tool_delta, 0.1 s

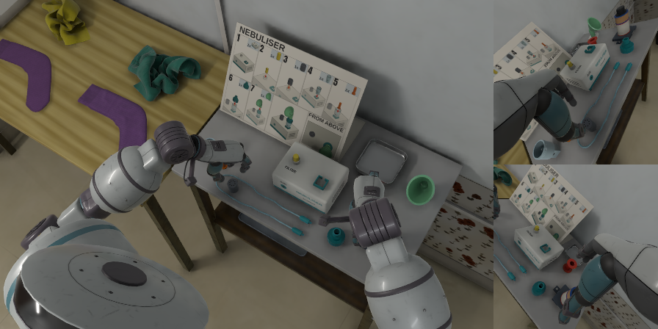R 163 1218 517, 0 100 0, 23 0 97, 119, tips 21 -14 152, 30 130 154, 6 130 155. L -167 1342 702, 1 100 0, -92 1 -39, 29, tips 21 -24 153, 22 -92 155, 9 -54 93. Base. Camera 2220, -8 88 47, 100 9 0

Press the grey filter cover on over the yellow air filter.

R499500501500500500500t500500500 L498508523499500501499t500500500i500501500m500499499 B500500500
